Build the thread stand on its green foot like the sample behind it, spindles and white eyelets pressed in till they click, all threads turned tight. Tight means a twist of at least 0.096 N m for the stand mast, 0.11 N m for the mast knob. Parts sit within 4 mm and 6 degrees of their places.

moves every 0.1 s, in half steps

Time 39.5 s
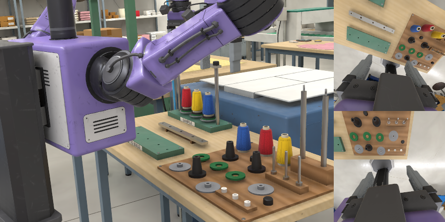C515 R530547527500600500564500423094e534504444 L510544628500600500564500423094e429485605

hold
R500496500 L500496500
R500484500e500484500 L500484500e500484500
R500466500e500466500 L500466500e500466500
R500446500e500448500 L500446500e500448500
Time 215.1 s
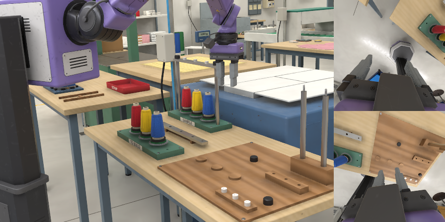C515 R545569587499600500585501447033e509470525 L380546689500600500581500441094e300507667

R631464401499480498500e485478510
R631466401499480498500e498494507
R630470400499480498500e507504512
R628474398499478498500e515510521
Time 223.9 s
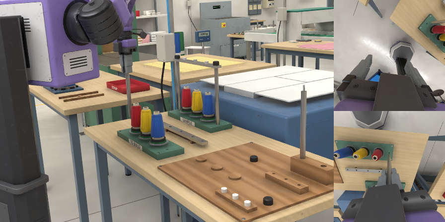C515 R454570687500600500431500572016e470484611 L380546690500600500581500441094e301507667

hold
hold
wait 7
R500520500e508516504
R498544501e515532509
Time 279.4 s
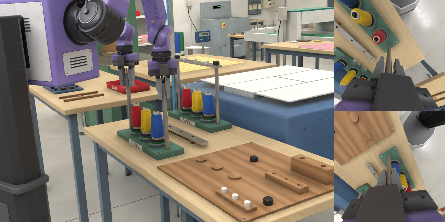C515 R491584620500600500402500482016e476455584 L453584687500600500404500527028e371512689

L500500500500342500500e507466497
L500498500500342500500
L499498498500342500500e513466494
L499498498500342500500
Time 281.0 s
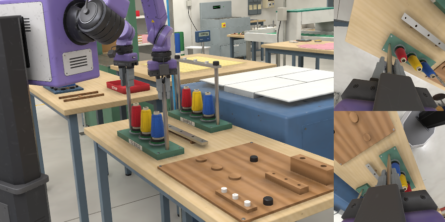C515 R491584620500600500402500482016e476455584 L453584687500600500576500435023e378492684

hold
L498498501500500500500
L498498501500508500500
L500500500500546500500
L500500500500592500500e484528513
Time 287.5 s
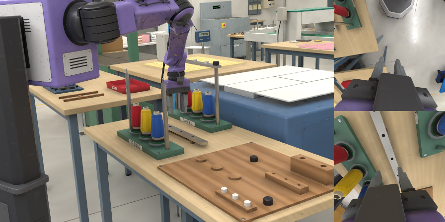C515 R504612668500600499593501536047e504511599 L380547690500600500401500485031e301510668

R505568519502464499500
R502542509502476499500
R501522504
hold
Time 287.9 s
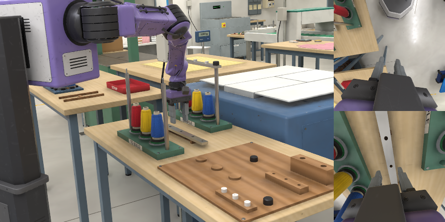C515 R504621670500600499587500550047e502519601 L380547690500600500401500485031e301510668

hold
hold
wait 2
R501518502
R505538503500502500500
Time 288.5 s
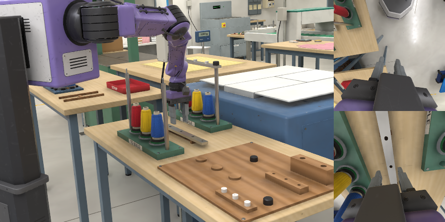C515 R504621671500600500586500550047e501519601 L380547690500600500401500485031e301510668

R508556504500504500500
R508562504
R507558502
R503550500
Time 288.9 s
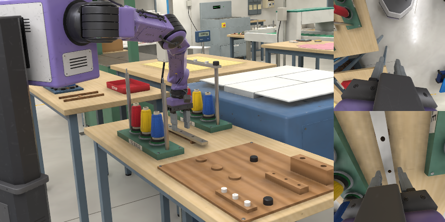C515 R506629671500600500587500549047e498527603 L380547690500600500401500485031e301510668

R502534499
hold
hold
R501502502501502502460
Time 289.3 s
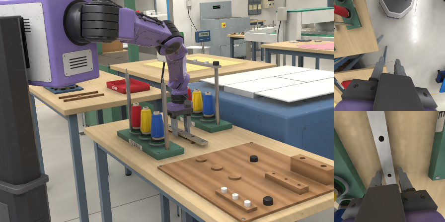C515 R506634671500600500587500549047e496531603 L380547690500600500401500485031e301510668

R500500500501502502460
R500500500501500502465
R500500500500500500500
hold
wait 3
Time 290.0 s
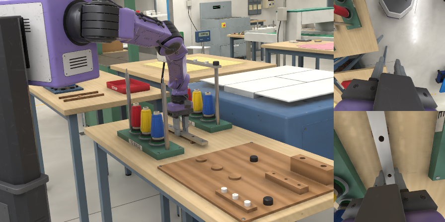C515 R506634671500600500587500549028e496531603 L380547689500600500401500485031e301510668

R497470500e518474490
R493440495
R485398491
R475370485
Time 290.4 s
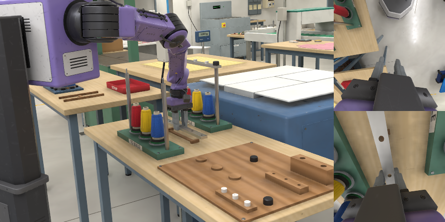C515 R505626671500600500587500548028e499525602 L380547690500600500401500485031e301510668

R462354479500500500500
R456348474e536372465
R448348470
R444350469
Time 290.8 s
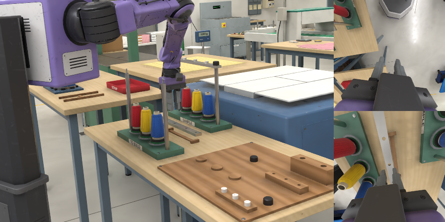C515 R498604667500600501588499548005e505506597 L380547690500600500401500485031e301510668

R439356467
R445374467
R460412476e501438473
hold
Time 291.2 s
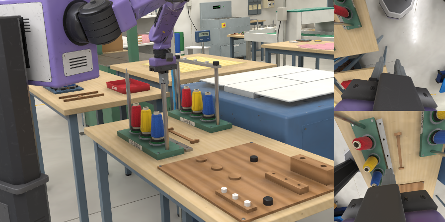C515 R491586663500600501588499548000e506490592 L380547689500600500401500485031e301510668

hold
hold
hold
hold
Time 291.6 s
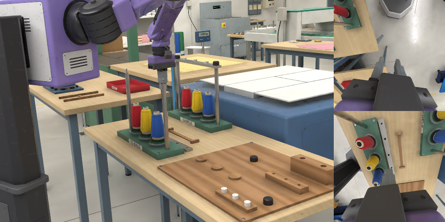C515 R490585663500600500588500548000e506489591 L380547690500600500401500485031e301510668

R502502496500500500540
R515514477500500500540
R533532452500500500540
R553550423500500500530
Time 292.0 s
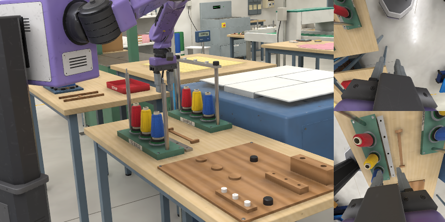C515 R492587659500600500588500548054e508489589 L380547690500600500401500485031e301510668

R568564403e551514433
R572574392e555522425
R575582390
R572590392
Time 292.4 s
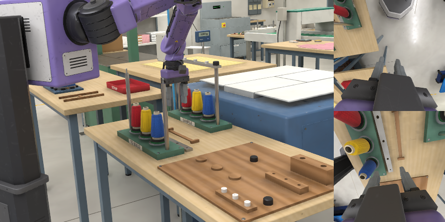C515 R503598644500600500588500548058e515492580 L380547689500600500401500485031e301510668

R569598398
R559612411e531552456
R547622425e524564475
R532620451e513570500
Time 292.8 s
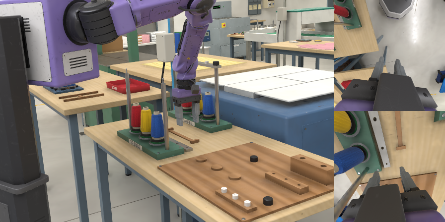C515 R512614631500600500587500548058e520499572 L380547689500600500401500485031e301510668

R519604472e504562512
R507572489
R502540496
hold
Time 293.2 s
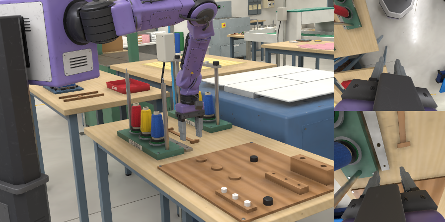C515 R514625629500600500587500548058e521507574 L380547690500600500401500485031e301510668

hold
hold
hold
hold
R498510501
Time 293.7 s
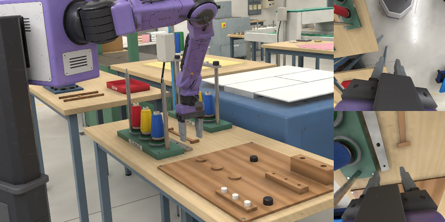C515 R514626629500600500587500548058e521507574 L380547690500600500401500485031e301510668

R498520501
R499530498
R499536498
R499536498
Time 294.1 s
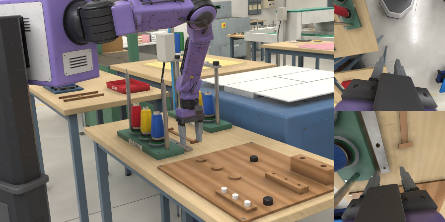C515 R514630629500600500587500549058e520510576 L380547689500600500401500485031e301510668

R499532498
R499528498
R499524498
R500520500
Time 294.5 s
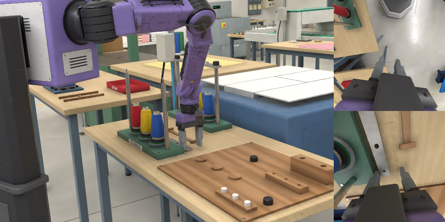C515 R513634629500600500587500549058e520513577 L380547690500600500401500485031e301510668

R500518500
hold
hold
hold
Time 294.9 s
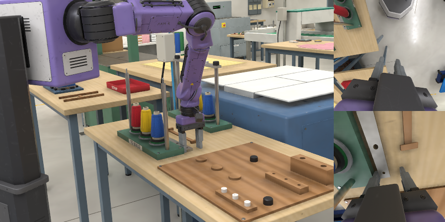C515 R514636629500600500587500548058e519514578 L380547690500600500401500485031e301510668

hold
R500500500500500500460
R500500500500500500460
R500500500500500500460
R500500500500500500471
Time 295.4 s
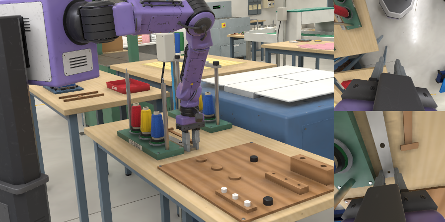C515 R514636629500600500587500549028e519514578 L380547689500600500401500485031e301510668

hold
hold
R499500498500500500516
hold
hold
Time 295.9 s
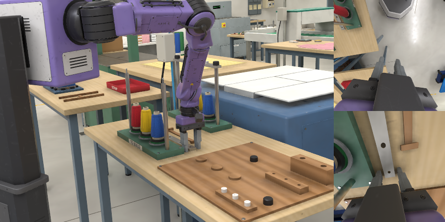C515 R513636629500600500587500549044e519514578 L380547690500600500401500485031e301510668

R500500500
R500496503
R495476509
R488454523e502476496
R470438552
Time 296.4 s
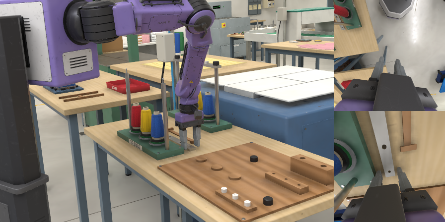C515 R513632630500600500587500549044e519513578 L380547690500600500401500485031e301510668

R455436581
R438446607500498500500
R430462624
R426476630e443522585
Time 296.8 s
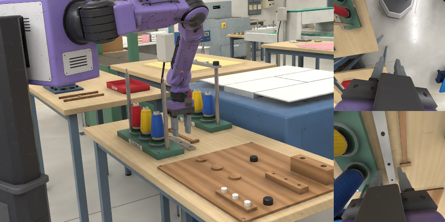C515 R504625645500600500587500549044e515510585 L380547689500600500401500485031e301510668

R427488629
R434496613
R447500590
R466502559
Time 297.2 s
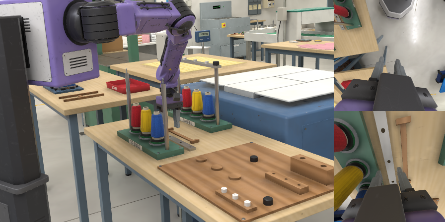C515 R495624662500600500587500549044e506515597 L380547690500600500401500485031e301510668

R481500534
hold
hold
hold
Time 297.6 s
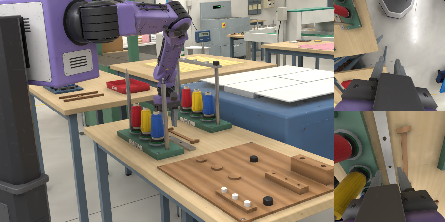C515 R493624664500600500587500549044e503516600 L380547689500600500401500486031e301510668

R500500500
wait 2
R502518499
R503536500
R503554500500502500500
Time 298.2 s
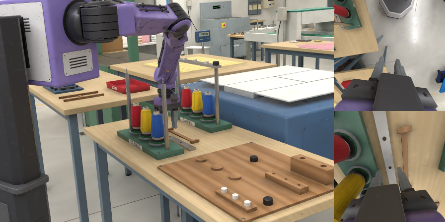C515 R493626665500600500587500549044e503518600 L380547689500600500401500485031e301510668

R504560502
R504556502
R501546502
R500532500
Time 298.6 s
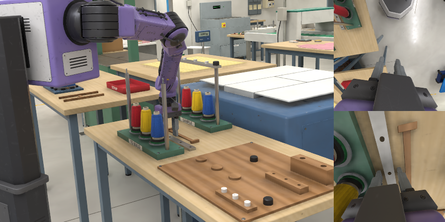C515 R494635665500600500587500549044e500524601 L380547690500600500401500485031e301510668

hold
hold
R500502500500500500460
R500500500500500500460
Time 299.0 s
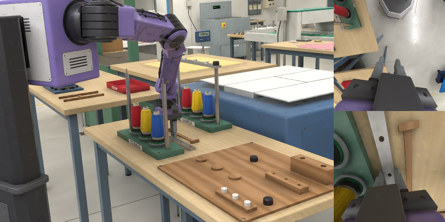C515 R494636665500600500587500548028e499526602 L380547689500600500401500485031e301510668

R500500500500500500473
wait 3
R500474500
R500444500e521460491
R500404500e531430485
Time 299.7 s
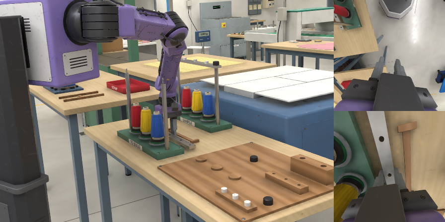C515 R494632665500600500588500548028e500524601 L380547690500600500401500485031e301510668

R496374498
R495356497
R491346495
R485346491e522394467
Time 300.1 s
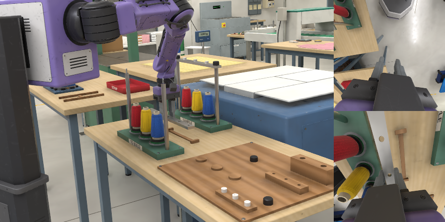C515 R493612665500600501588499548028e505510598 L380547690500600500401500485031e301510668

R481346490e518400462
R477348485
R473348483
R466350481
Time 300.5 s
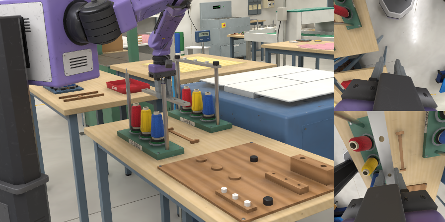C515 R490590663500600501588499548028e507495593 L380547690500600500401500485031e301510668

R458352477e496410457
R449356472e492414455
R441364466e489420455
R432386460
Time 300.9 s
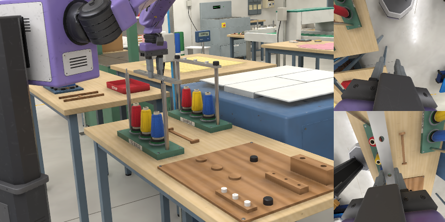C515 R483570659500600501588500548028e506482586 L380547690500600500401500485031e301510668

R430414459
R438454465
R454488475
R472506484
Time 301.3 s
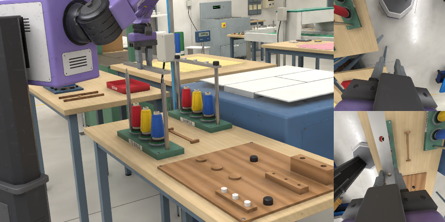C515 R474562654500600500588500548028e504474583 L380547689500600500401500485031e301510668

hold
hold
hold
hold
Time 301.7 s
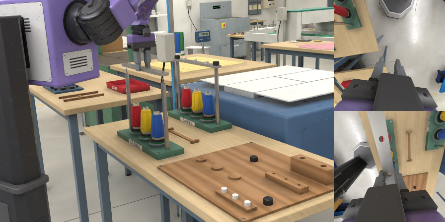C515 R473563653500600500588500548028e503474583 L380547690500600500401500485031e301510668

hold
hold
hold
R500504500
R500510500
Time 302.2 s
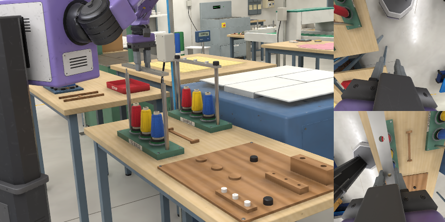C515 R473564653500600500588500548028e503474583 L380547690500600500401500485031e301510668

R500518500
R500524500
R500532500
R500538500
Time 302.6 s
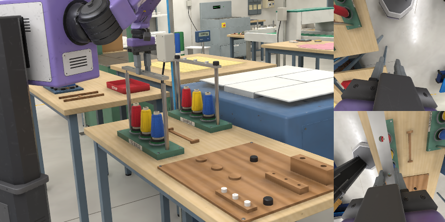C515 R473567653500600500587500548028e503475584 L380547690500600500401500485031e301510668

R502532499e506518511
hold
hold
hold
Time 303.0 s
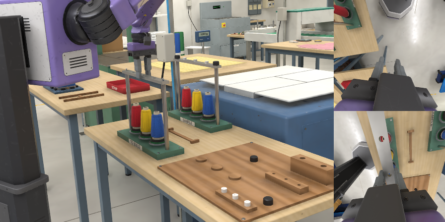C515 R473571653500600500587500548028e504477585 L380547689500600500401500485031e301510668

hold
hold
R500502500500500500514
hold
hold
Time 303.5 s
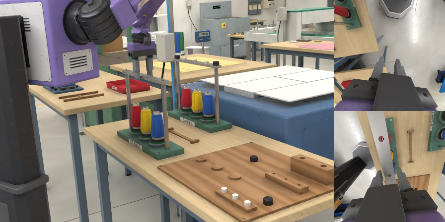C515 R473571653500600500587500548042e504477586 L380547690500600500401500485031e301510668

hold
R500486500
R503460497
R519438492
R546432483
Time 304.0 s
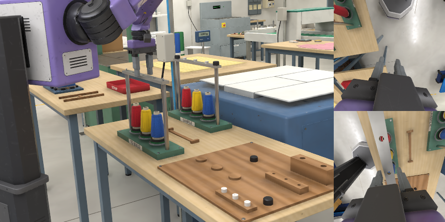C515 R473567653500600500587500548042e504476584 L380547690500600500401500485031e301510668

R577448468e535490433
R607476454500498500500e551508420
R627504441e559524411
R635528429e559534408
